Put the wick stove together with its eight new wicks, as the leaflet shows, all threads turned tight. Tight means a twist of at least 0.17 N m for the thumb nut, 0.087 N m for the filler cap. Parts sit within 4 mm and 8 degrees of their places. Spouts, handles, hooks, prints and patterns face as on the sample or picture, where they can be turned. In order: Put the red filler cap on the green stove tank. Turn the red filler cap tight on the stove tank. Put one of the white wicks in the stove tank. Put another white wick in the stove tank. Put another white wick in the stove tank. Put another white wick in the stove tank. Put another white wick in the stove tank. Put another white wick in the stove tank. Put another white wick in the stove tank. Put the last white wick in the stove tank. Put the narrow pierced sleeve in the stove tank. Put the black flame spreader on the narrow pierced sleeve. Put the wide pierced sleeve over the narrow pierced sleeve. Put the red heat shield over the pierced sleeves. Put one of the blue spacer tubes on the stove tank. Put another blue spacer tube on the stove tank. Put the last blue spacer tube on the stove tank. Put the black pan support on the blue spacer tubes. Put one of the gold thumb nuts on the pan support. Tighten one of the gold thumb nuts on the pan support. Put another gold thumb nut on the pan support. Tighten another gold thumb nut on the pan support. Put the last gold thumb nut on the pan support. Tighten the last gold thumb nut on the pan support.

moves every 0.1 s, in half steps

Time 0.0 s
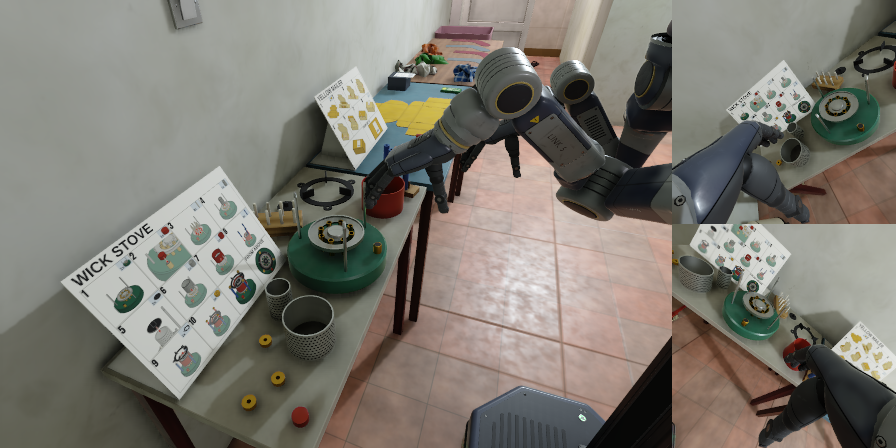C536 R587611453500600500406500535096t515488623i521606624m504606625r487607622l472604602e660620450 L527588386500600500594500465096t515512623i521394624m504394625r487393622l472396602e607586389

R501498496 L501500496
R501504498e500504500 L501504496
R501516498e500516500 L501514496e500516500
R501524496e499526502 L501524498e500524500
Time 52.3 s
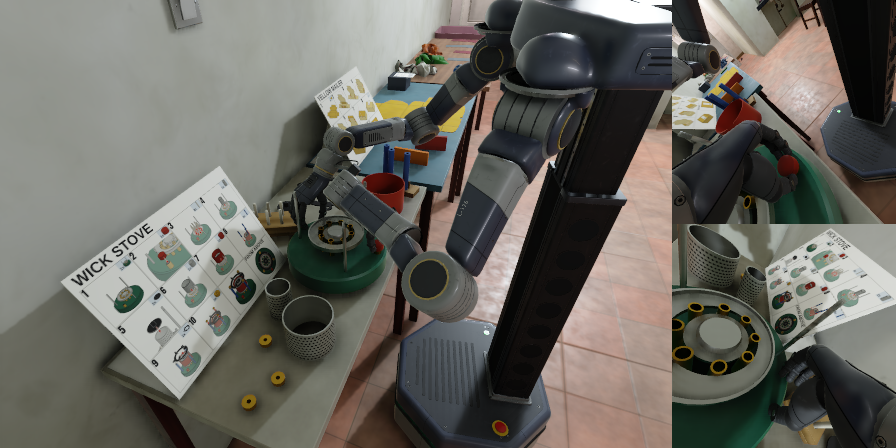C536 R476657469499600499421498439040t515519624i521574625m504575625r488575622l472577609e560614530 L520653437500600499432499427025t515474624i524434625m506433625r490460560l479460554e535605351

Rt501500500 L502500501502604501500
L501498503500596500500r500499497l500500498
L501498503498560499500
Rt500500501 L502498501500520500500
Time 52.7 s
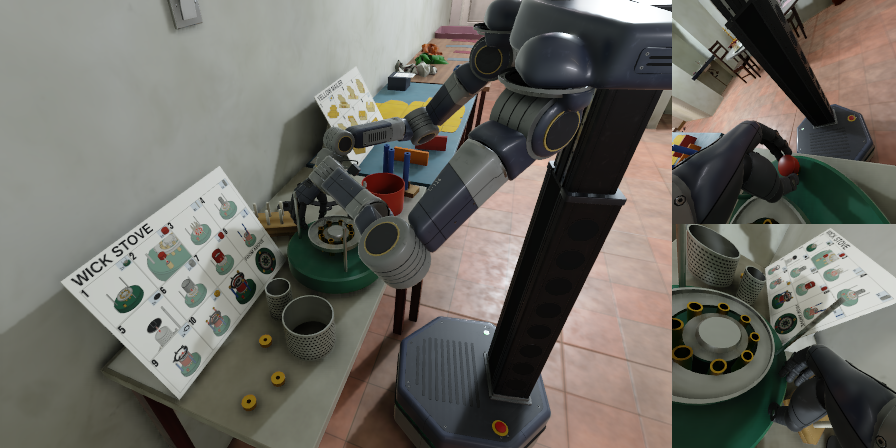C536 R476657469499600499421498439040t516519624i521574625m504575625r488575622l472577609e560614530 L520653438500600500403500475025t517474624i524433626m506434625r491459557l479460552e520598364

Lt497490498r499499499l500499499
hold
hold
Lr500498499l500499499
L502500501500504500500t498484495i499508497m500506497r500499500l500499500
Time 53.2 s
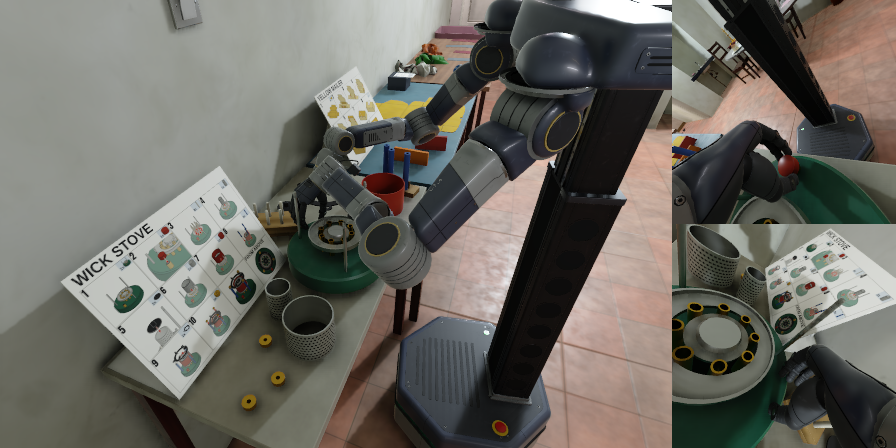C536 R476657469499600499421498439040t515520624i521574625m504575625r488575622l472577609e560614530 L520653438500600500403500475025t516474625i523433626m506434625r490458556l478459551e520598364

L500500500500512500500t499478492i499511496m500509496r500499500
L500498500500522500500t499477493i499511497e482486519
Rt500499500 L502498501500530500500i499512497m500510496
L502498501500526500500t498478493
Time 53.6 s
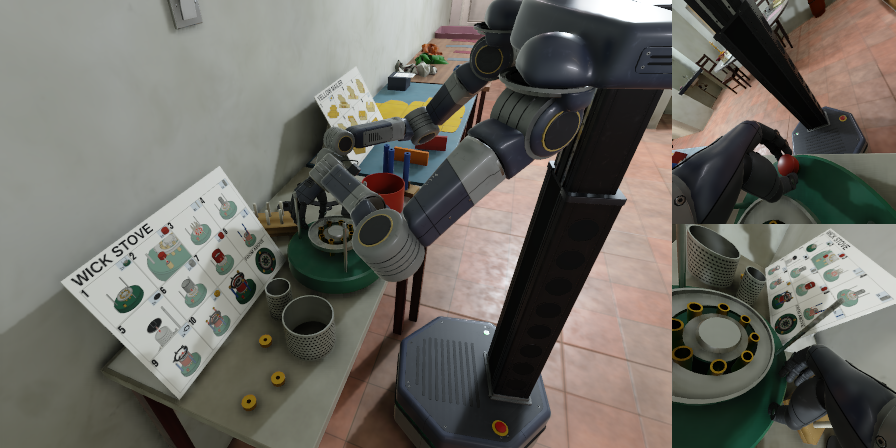C536 R476657469499600499421498439040t516520624i521574625m504575625r488575622l472577609e560614530 L520653438500600500401500490024t517473624i524434625m506434625r490457556l478458551e517596368

hold
L502498501500504500500
hold
hold
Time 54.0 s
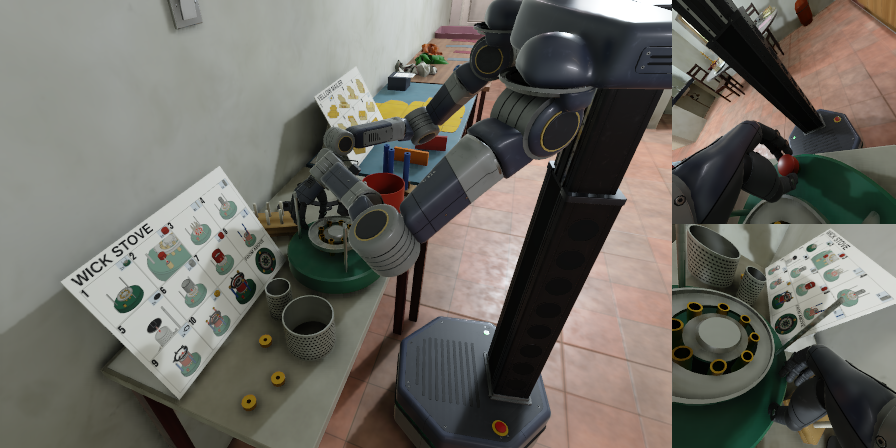C536 R476657469499600499421498439040t516519624i521574625m504575625r488575622l472577609e560614530 L520653438500600500400500495024t516473624i525434625m506434625r490457556l478458551e516596369

hold
hold
L500496500
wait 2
L500498500500494500500t498483495i498509497m500508497
Rt499499501 L502496501500488500500t499494498i499503499m500503499
L502496501500488500500t500501500i500499500m500499500
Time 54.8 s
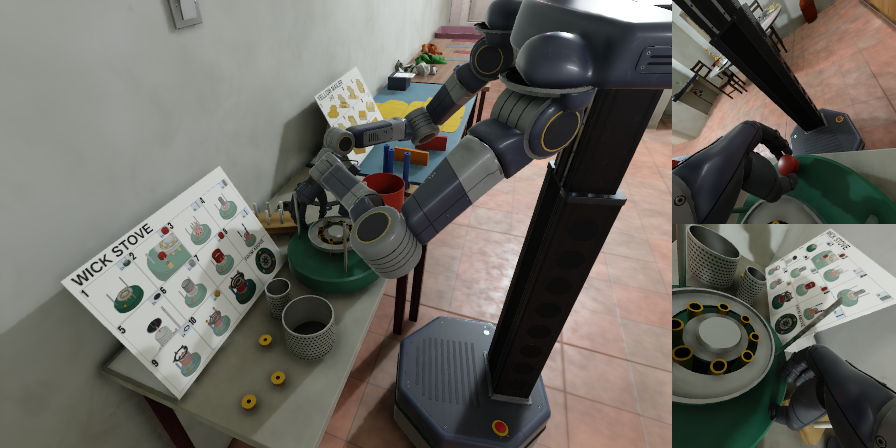C536 R476657469499600499421498439040t515520624i521574625m504575625r488575622l472577609e560614530 L520653438500600500400500491025t516473624i524434625m506433625r490457556l478458551e517596368

L502498501500482500500t501502500i500498500m500498500
L500498500500452500500t501502500i500497500m500497500e528512462
L501498498500422500500t500503500i500496500m500497500
L501500498500408500500m500497500
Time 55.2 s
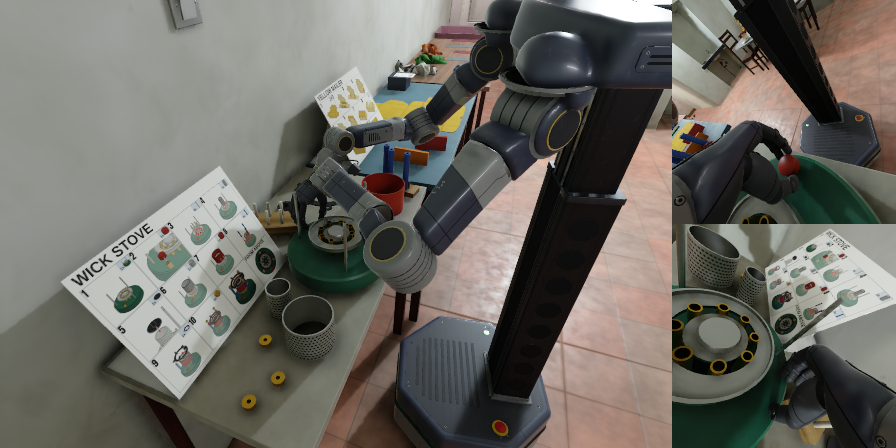C536 R476657469499600499421498439039t515520625i521574625m504575625r488575622l472577609e560614530 L520653438500600500410500456031t516476624i524430625m506430625r490457556l478458551e524600360

L502500501500406500500r500501502l500501501e584536441
L502500501500406500500r500502504l501502505
Rt500498500 L500500500500406500500t499500500i499500500r500501503l500501504
L502500501500408500500r500501506l501502503
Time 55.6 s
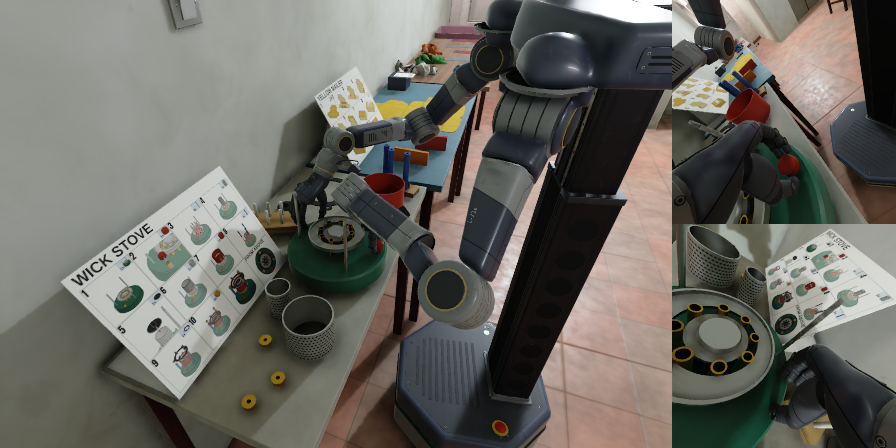C536 R476657469499600499421498439039t515520625i521574625m504575625r488575622l472577609e560614530 L520653438500600500454500411035t516478624i525428625m506428625r490459559l478460554e544608348

L502500501500408500500l501502503
L502500501500406500500r500501505l501501503
L502500501500412500500r500500502
L499498502500446500500r500500502
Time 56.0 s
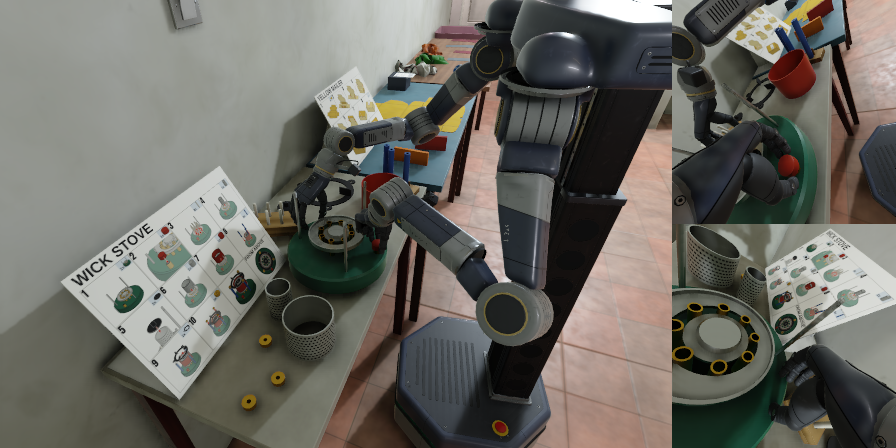C536 R476657469499600499421498439040t515520624i521574625m504575625r488575622l472577609e560614530 L520653438500600500531500405035t515478624i524428625m506428625r490460565l479461558e566615348

L498498499r500500501l500500501
hold
hold
hold
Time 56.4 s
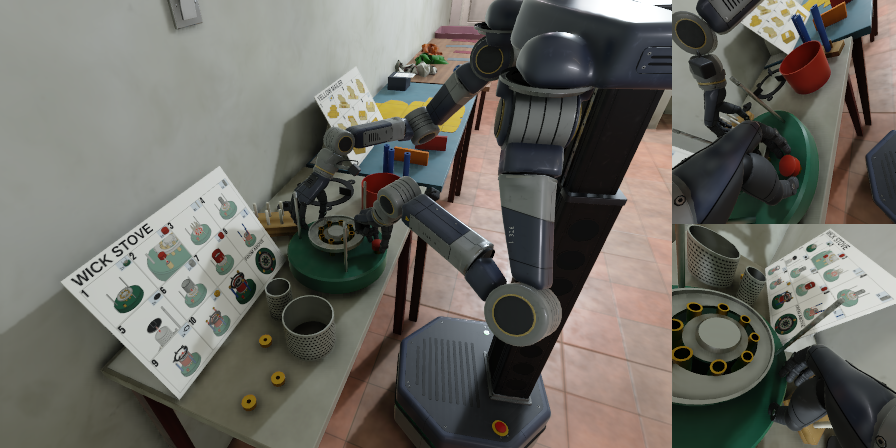C536 R476657469499600499421498439040t515519624i521574625m504575625r488575622l472577609e560614530 L520653438500600500538500408035t515478624i524428625m506428625r490460566l479461559e568616348

hold
hold
L500502500
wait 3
L502500501500502500500t500495500i500505500m500505500
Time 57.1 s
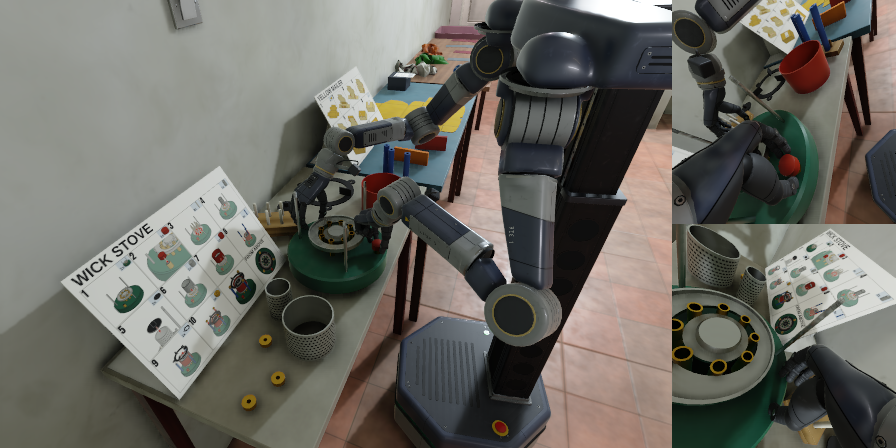C536 R476657469499600499421498439040t515519624i521574625m504575625r488575622l472577609e560614530 L520653438500600500538500408035t515478624i524428625m506428625r490460566l479461559e568616348

L502500501500506500500
L500498500500510500500t500495500i500505500m500505500
L500498500500510500500t500499500i500501500m500501500
L502500501500508500500t500495499i500503499m500502499r500500499l500499499
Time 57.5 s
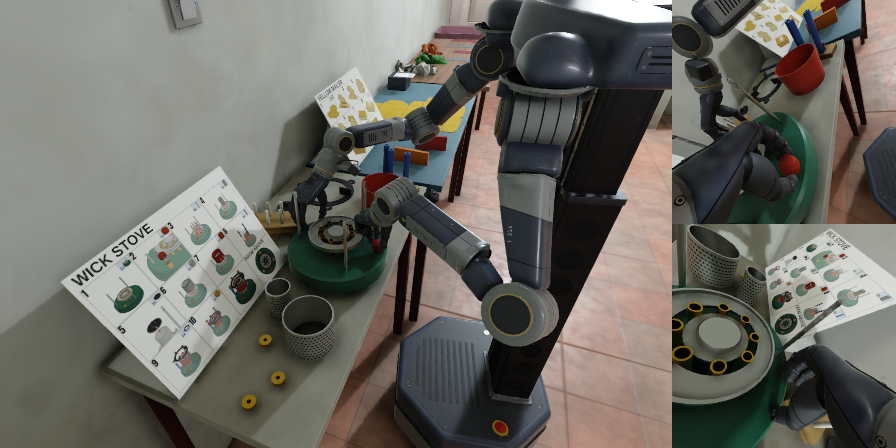C536 R476657469499600499421498439040t515519624i521574625m504575625r488575622l472577609e560614530 L520653438500600500533500406027t515475625i524432626m506432626r490460566l479461559e566615348

L502500501500516500500t500490497i499505498m500504498r500500497l501500497
L502502501498550499500l501499497
L503502499498586499500t500490498i499506499m500505499r500500497
L500500500500602500500t498491498m500505499r500500497l501500498
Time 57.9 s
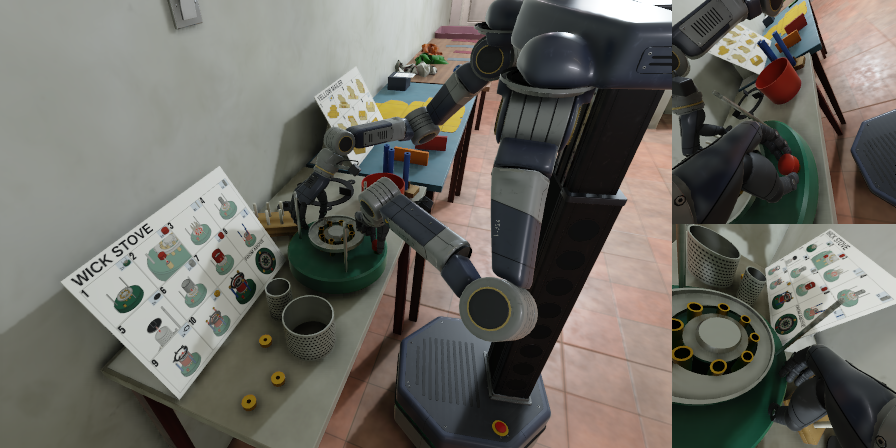C536 R476657469499600499421498439040t516519624i521574625m504575625r488575622l472577609e560614530 L520653437500600499496499400025t518473624i523432625m506433625r490460563l479460556e553610346

L502498501502604501500t496492498r500500497l500500498
Rt499500501 L504498501501604498500t492492498i500508498m500503499r500500497l500500498
L506498500501606498500
L509498499500608500500m501498500r500499497l500499498
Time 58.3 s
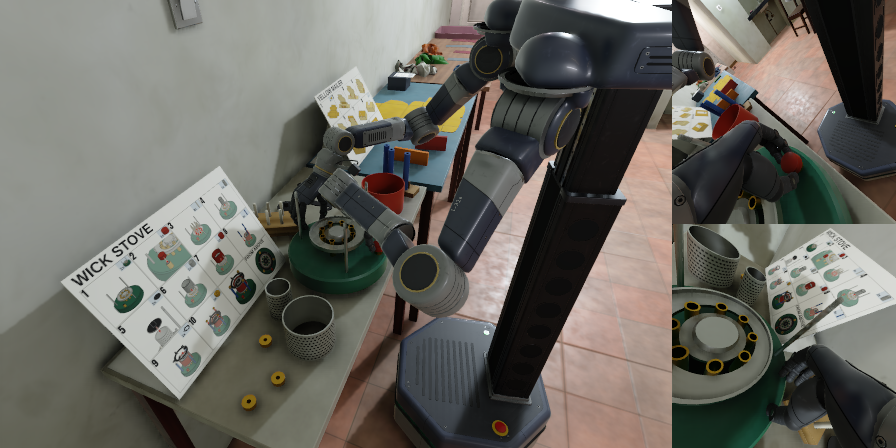C536 R476657469499600499421499439042t518517625i521574625m504575625r488575622l472577609e560614530 L519653438500600500433500426023t518472624i523431626m505437624r490460560l479460554e530602354

Rt496502500 L505500498500600500500
L503498499498560499500
L503500499498520499500r500499498l500499499
Rt495502500 L501500498500504500500
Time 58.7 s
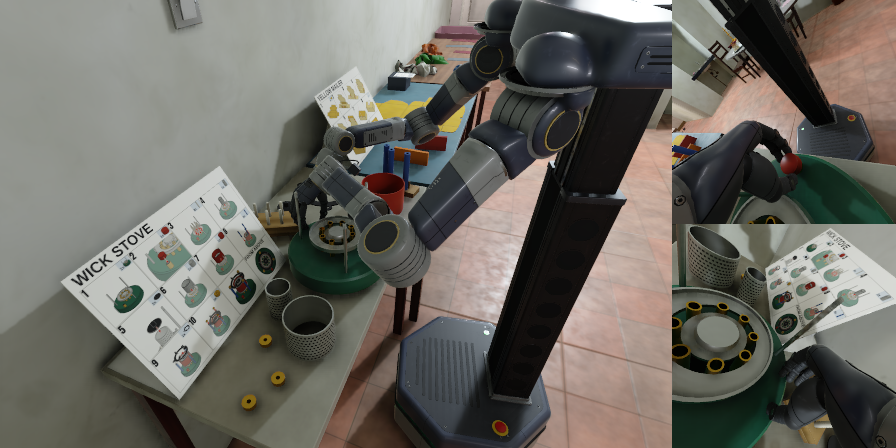C536 R476657469499600499421499439041t518518625i521574625m504575625r488575622l472577609e560614530 L520653438500600500403500474024t515473624i524432625m506435624r490459557l478459552e519597364

hold
L501500498500502500500t498488497i499509498m500502500r499499500
L501500498500508500500t499481494i498512497m500505498
Rt495502499 L502500501500516500500t499478493i498513496m500506498
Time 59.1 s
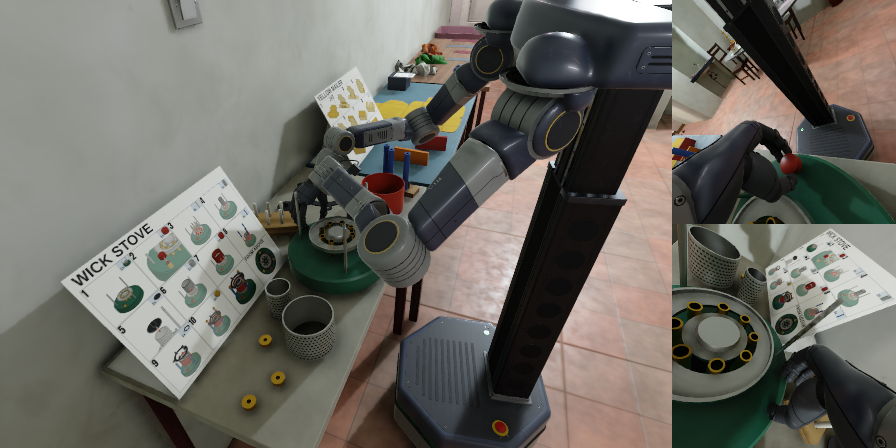C536 R476657469499600499421499439041t517519625i521574625m504575625r488575622l472577609e560614530 L520653438500600500403500477024t515473624i524432625m506436624r490458557l478459552e519597365

L502500501500526500500t499477493i499514496m500507498e479484522
L502498501500532500500m500506498r500499499l500500499
L503498499498522499500i499515496
Rt494502500 Lm500504499
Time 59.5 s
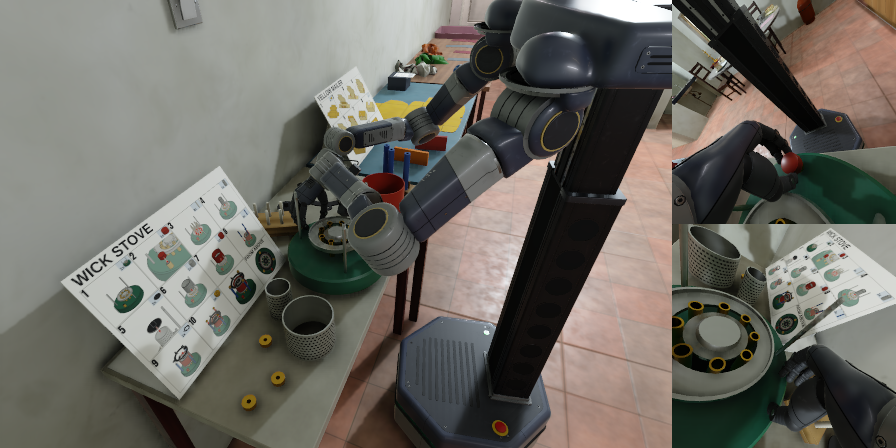C536 R476657469499600499421499439040t517519624i521574625m504575625r488575622l472577609e560614530 L519653438500600500400500494022t517472624i524432625m506438624r490457556l478458551e515595369

hold
Rt494502500
L503500499500500500500t497482495i499511497m500502499
Rt494503500 L503500499500496500500t499494498i500504499m500501499
L503498499500490500500t500501500i500499500m500499500
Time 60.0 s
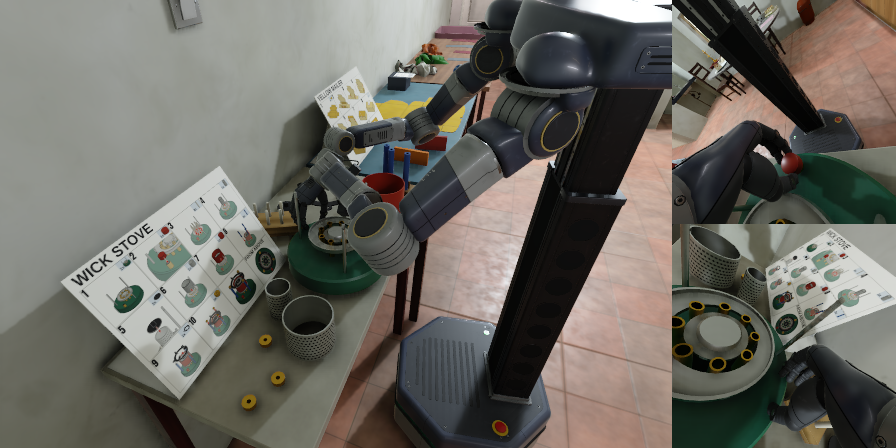C536 R476657469499600499421499439040t517519624i521574625m504575625r488575622l472577609e560614530 L519653438500600500400500493023t517473625i524433626m506438624r490457556l478459551e516595369

L503500499500488500500t500502500i500498500m500498500
Rt493502500 L503500499500484500500t500502500i500496500m500496500
L500500500500468500500t500502500i500495500m500495500
L500500500500452500500t499502500i500497500m500493501r500502504l501501504
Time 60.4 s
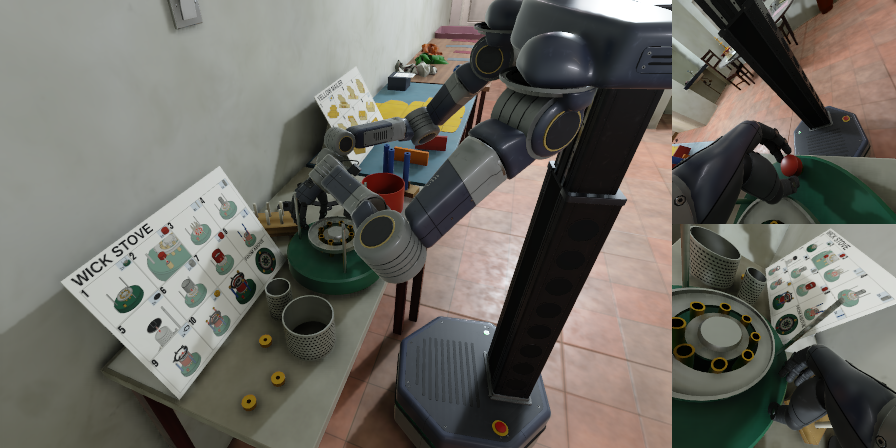C536 R476657469499600499421499439039t516520624i521574625m504575625r488575622l472577609e560614530 L520653438500600500402500482030t516477625i524429626m506435624r490457556l478459551e519597365

L500500500500444500500r500501504l500501503e538518457
L500500500500448500500i500501500m500496501r500502507l501502505
Rt495500500 L502500501500468500500r500500504l500501503
Rt496500500 Lr500499503l500500503
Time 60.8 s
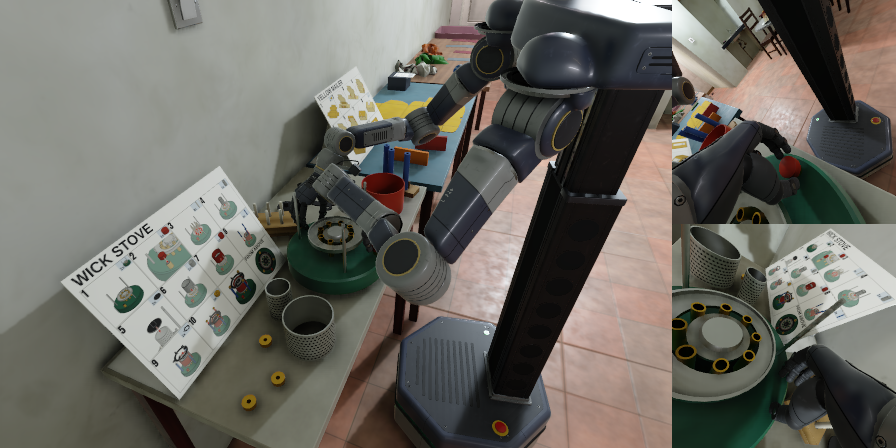C536 R476657469499600499421499439038t514521624i521574625m504575625r488575622l472577609e560614530 L520653437500600500417500445036t516479625i524428626m506429625r490459562l478461556e526601357

Rt496499500 L499500502t499499500r500500502l500500503
Rt497499500 Lr500500502l501500502
Rt497498500
Lr500501501l501500501
Lr500501501
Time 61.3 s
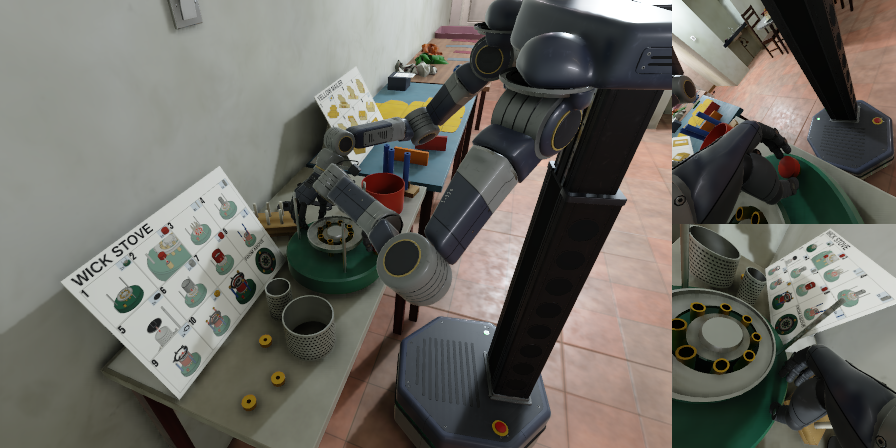C536 R476657469499600499421498439038t514521624i521574625m504575625r488575622l472577609e560614530 L520653438500600500417500445035t515478625i524428626m506428625r490459565l479461559e526601357

Rt498497500 L499500497
hold
Rt498497501
Rt499497501
hold
Rt499496501
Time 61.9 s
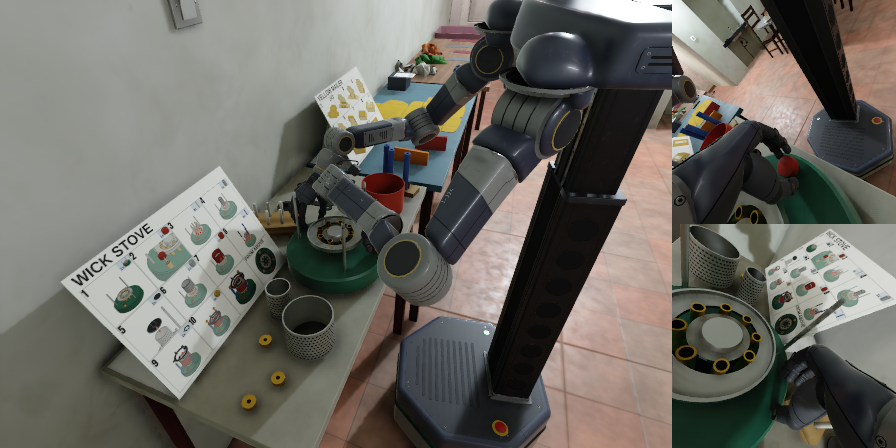C536 R476657469499600499421498439038t514521624i521574625m504575625r488575622l472577609e560614530 L519653437500600500417500445035t515478625i524428626m506428625r490460566l479461559e526601357

L500498500500502500500t500494500i500506500m500505500
Rt499496501 L500498500500506500500
L500500500500508500500t500494500i500506500m500505500
Rt500496500 L502500501500508500500t500497499i500501499m500501499
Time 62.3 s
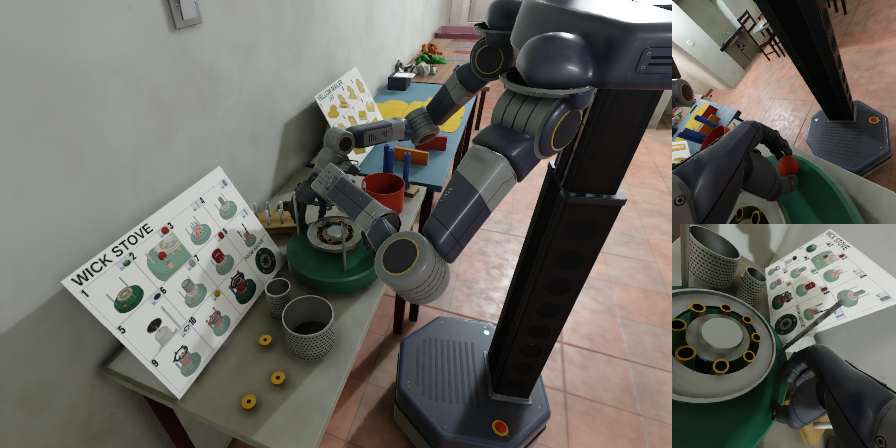C536 R476657469499600499421498439039t514520624i521574625m504575625r488575622l472577609e560614530 L519653437500600500414500448027t515474625i524433626m506432626r490460566l479461559e526600358

Rt500495500 L502500501499508502500t501489497i499505498m500505498r500500499l500500499
L502500501500510500500t502481494i499508497m500508496r500500497l500500497
Rt500496501 L502500501500510500500t502476492i498511497m500511496
L502498501500508500500r500500497l501500497
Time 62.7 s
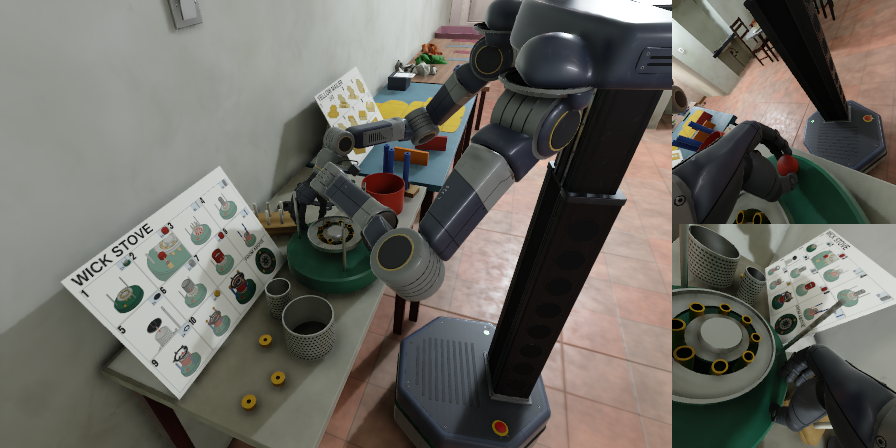C536 R476657469499600499421498439040t515519624i521574625m504575625r488575622l472577609e560614530 L519653437500600500411500454024t516472624i524434625m506433625r490460563l479461557e524600359

L502498501500518500500t501478493r500500497
Rt500497501 L502498501500536500500l501499498
L502498501500536500500t500478493r500500497l500500498e470480527
hold
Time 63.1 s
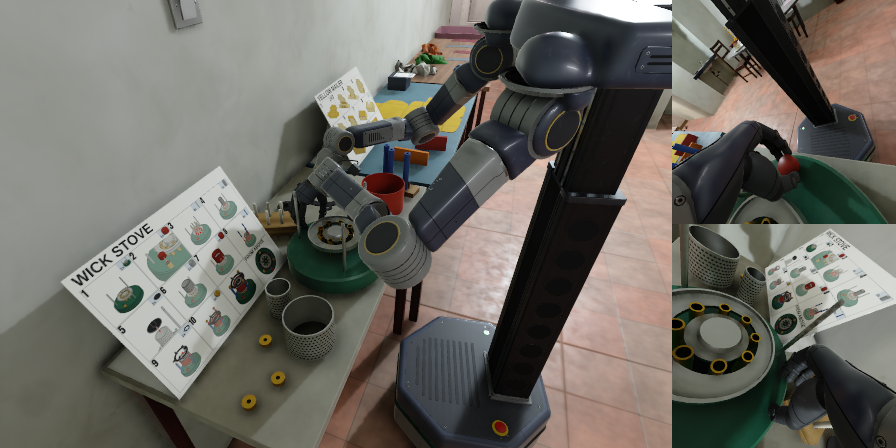C536 R476657469499600499421498439041t516519625i521574625m504575625r488575622l472577609e560614530 L519653437500600500403500474023t520472624i523434625m506434624r490460559l479460554e520597363

Lt495478493i499511497m500508497r500499497l500500498
L503498499500502500500
hold
Rt499499500 Lt494478492r500499499l500499499
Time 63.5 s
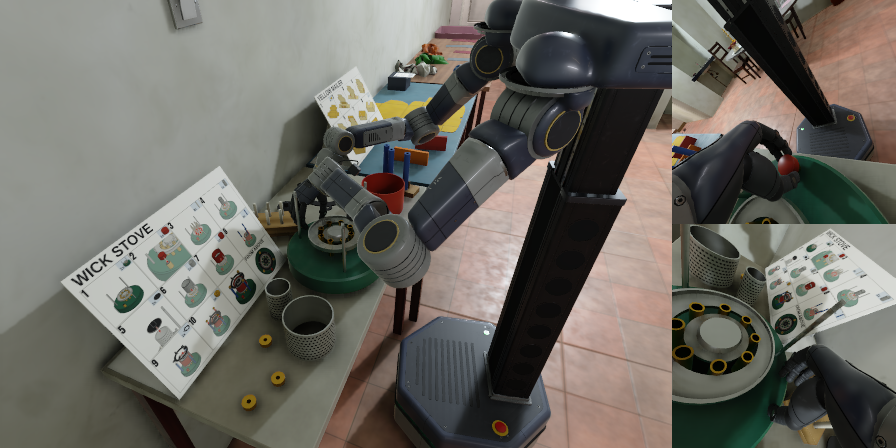C536 R476657469499600499421498439041t516518625i521574625m504575625r488575622l472577609e560614530 L519653437500600500403500474023t519472624i524434625m506434625r490459557l479460552e519597364

L502498501500512500500
L502498501500536500500t493478492r499499499l500499499
Rt499500500 L501498503500538500500
L501498503500520500500t490478492r500499499l500499499
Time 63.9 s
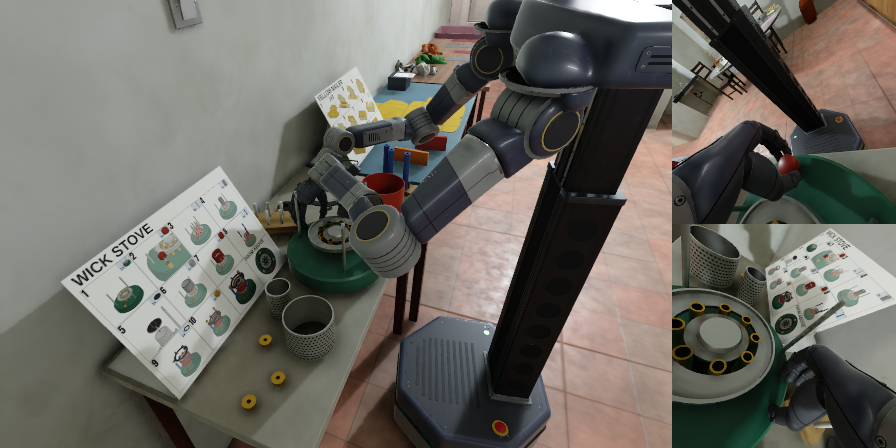C536 R476657469499600499421499439042t516517624i521574625m504575625r488575622l472577609e560614530 L519653437500600500400500492022t522472624i523434625m505435624r490458556l478459551e516595368

Rt499501500
Lt487479492
Rt499502500
Rt499503500 Lt493489497i500506499m500504499
Lt501500500i500500501m500501500
L502500501t500501500i500499500m500498500
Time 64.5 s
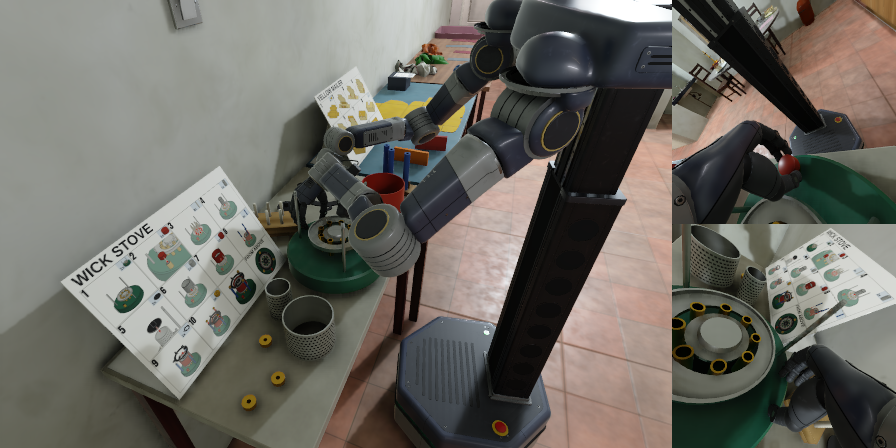C536 R476657469499600499421499439042t515518624i521574625m504575625r488575622l472577609e560614530 L519653437501600501400501494025t524473624i523433626m505435625r490457556l478458551e516595368

Rt499504500 Lt499502500i500497500m500497500
L500500500499502502500t498503500i500496500m500496500
L500500500t496506500i500495500m500494500r500501502l500501501
Lt495506500r500503503l501502505
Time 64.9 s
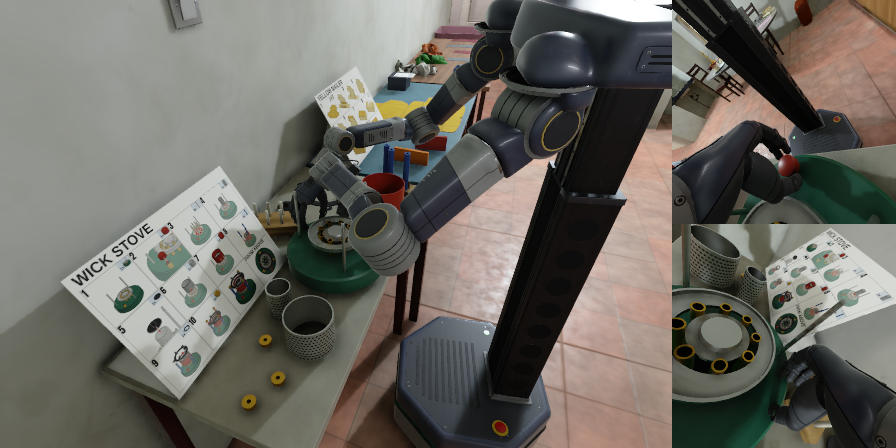C536 R476657469499600499421499439040t515519624i521574625m504575625r488575622l472577609e560614530 L519653437500600500400500495035t521478624i523428626m505429625r490458557l478459551e516595369

Rt499503500 Lt495504500m501496501r500502506l500501504
Lt496501500i500499500r500501504l501502504
Lt496501500l501501504
Lt496501500r500500502l501501504
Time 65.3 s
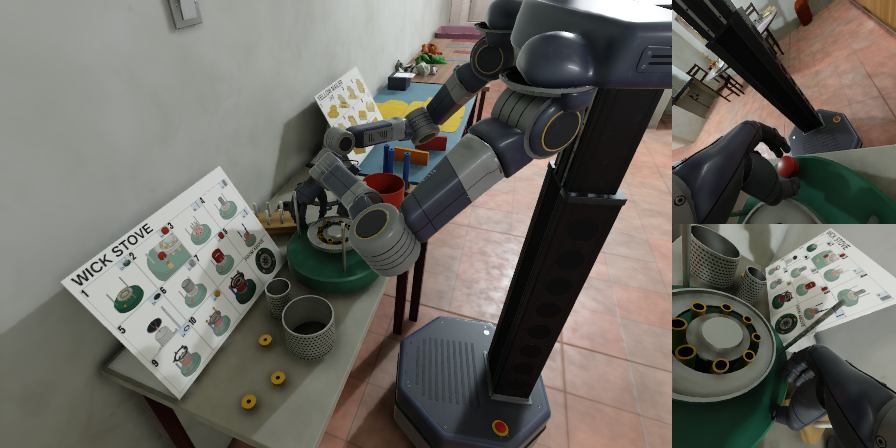C536 R476657469499600499421499439039t514520624i521574625m504575625r488575622l472577609e560614530 L519653437500600500400500495038t517479624i523427626m506426626r490460562l479461557e516595369

Rt500502501 L500498500t496502500r500500502
Rt501502501 L500486500r500500502
L500466500t497502500r500500502l500500501
L500452500r500500502e488478497
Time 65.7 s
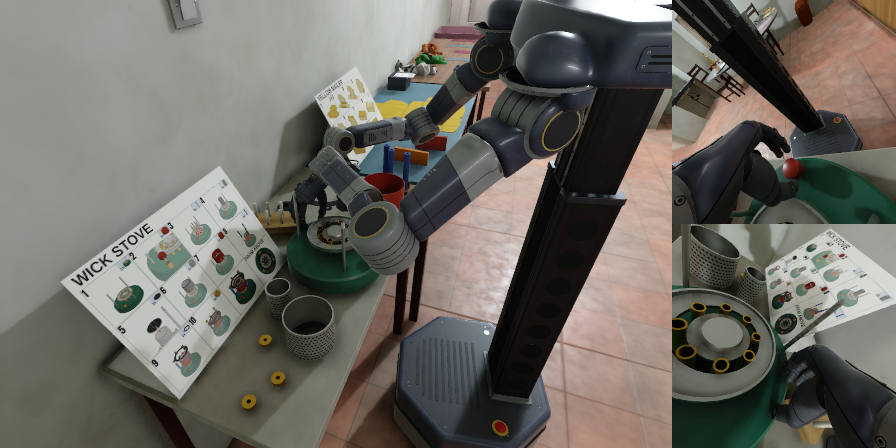C536 R476657469499600499421498439038t515521625i521574625m504575625r488575622l472577609e560614530 L519648437500600500400500495039t513481624i523427626m506426626r490460565l479461559e515594368

Rt501500500 L500452500t501500500e486476499
L502464501
L502484501t502499500
Rt501499500
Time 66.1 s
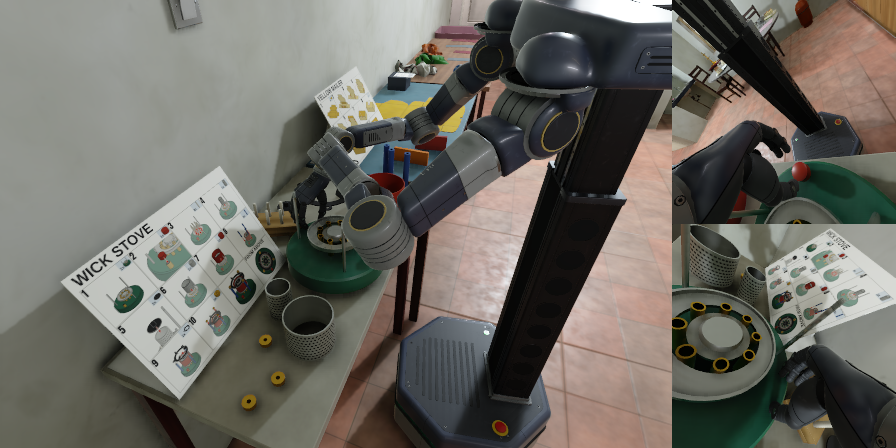C536 R476657469499600499421498439038t515521624i521574625m504575625r488575622l472577609e560614530 L519642437500600500400500495039t514481624i523427626m506426626r490460565l479461560e513590368

Rt501498500
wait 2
Rt501497501
R504504500
R504492500
R500474504
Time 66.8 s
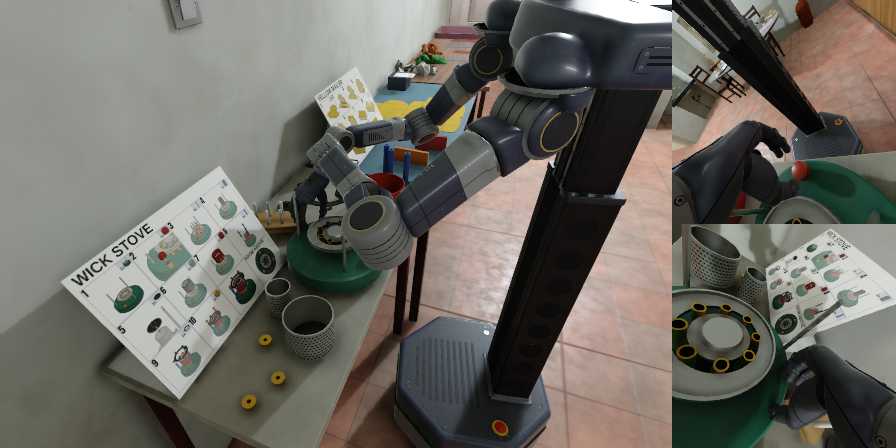C536 R476656469499600499421499439040t516519625i521574625m504575625r488575622l472577609e560614531 L519642437500600500400500495039t515480624i523427626m506426626r490460565l479461560e513590368

R493458512500500500500t500499500e483480515 L503498499
R489466517503500499500t499500500
R489488517t499501500
R493502512
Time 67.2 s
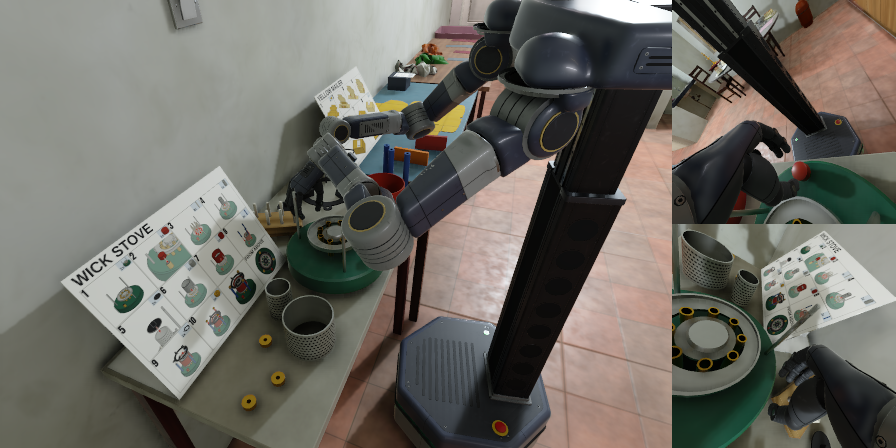C536 R473651473500600500421500439040t515519625i521574625m504575625r488575622l472577609e557611533 L519642437500600500400500495039t515480624i523427626m506426626r490460565l479461560e513590367

R498504506
R499500502500500500500
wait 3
R503500499
hold
R503500497
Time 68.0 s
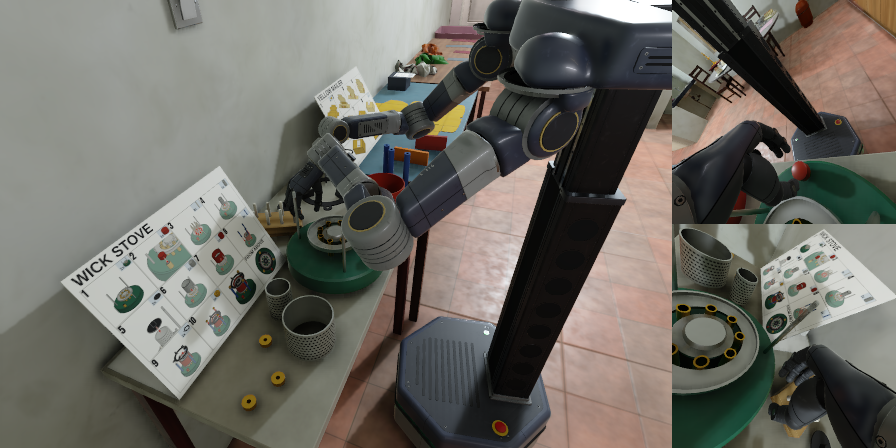C536 R473651473500600500421500439040t515519625i521574625m504575625r488575622l472577609e557611533 L519642437500600500400500495039t515480624i523427626m506426626r490460565l479461560e513590367

hold
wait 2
Rt500499500i500502501m500499500
Rt500492501i499509502m500491497r500494498l500499500
Rt500481501i497520501m501478480r501480487l503485496
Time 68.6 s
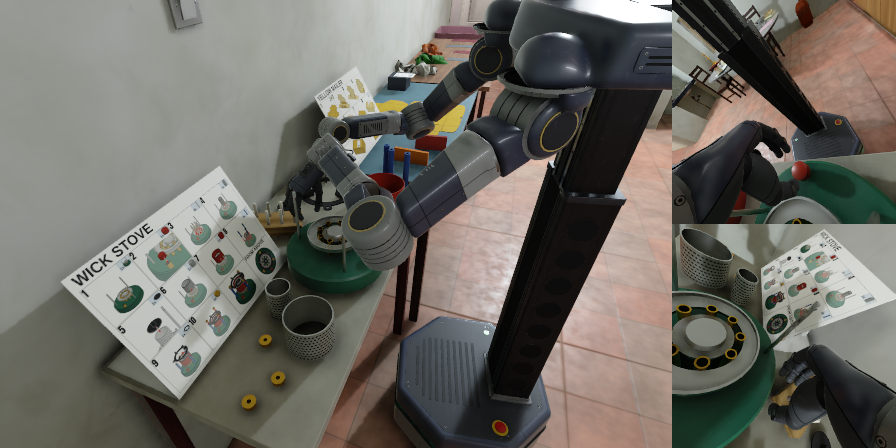C536 R473651473500600500421500439042t515517625i521578626m504572625r488574621l472576609e557611533 L519642437500600500400500495039t515480624i523427626m506426626r490460565l479461560e513590367

Rt500474499i495525498m502472461r502466464l506467481
Rt500477497i495521496m502481457r502473456l506467463
Ri497511497m501493473r502488465l503482460
Rr501498484
